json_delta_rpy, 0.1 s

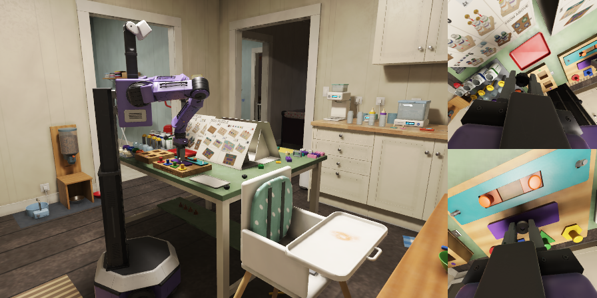R 292 -61 70, 0 0 -100, 29 -96 0, 27. L 391 317 316, 0 0 -100, -29 -96 0, 29. Base. Camera 3 -1711 504, 31 92 -22, 95 -32 0

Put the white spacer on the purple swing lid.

{"right": {"position": {"x": 0.1, "y": 0.3, "z": -2.6}, "grip": 0.00}, "left": {"grip": 0.22}}
